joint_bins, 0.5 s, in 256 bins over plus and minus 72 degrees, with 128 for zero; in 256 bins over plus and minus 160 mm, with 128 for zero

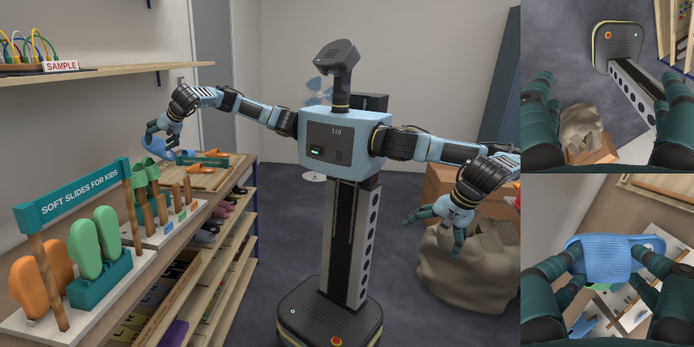R joints 124 48 -112 84 -112 108 53, 550 -428 304, 17 -67 -72, -82 31 -47, 49, tips 18 -33 130, 19 33 131, -19 33 131, -19 -33 131. L joints 103 118 -94 123 -68 105 -78, 243 413 137, -14 -37 -92, 6 -93 36, 112, tips 19 66 131, 19 -66 131, -19 -66 131, -19 66 131. Torso joints 658. Base. Camera 1053 581 594, -66 -66 -37, -70 71 -2

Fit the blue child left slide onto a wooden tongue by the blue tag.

111 89 119 102 102 118 187 104 128 128 128 128 128 128 128 128 128 128 128 128 128 128 128 128 128 128 128 255 128 128 128 128 128 128 128 128 128 128 128 128 127 128 128 128
